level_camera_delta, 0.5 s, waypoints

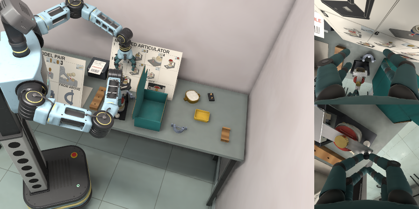R -134 1251 1015, -6 100 -2, 42 1 -91, 7, tips 19 -12 130, 19 11 131, -19 6 130, -19 -4 131. L -89 1202 1268, 1 100 0, 100 -1 8, 72, tips 19 44 131, 19 -45 131, -19 -45 131, -19 44 131. Base. Camera 2193, 6 77 64, 100 -8 0

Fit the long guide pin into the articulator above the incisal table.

R500508500500500500493t500518492i500473485m500475484r500526483 L500500500500500500499t500500500i500500500m500500500r500500500 B500500500
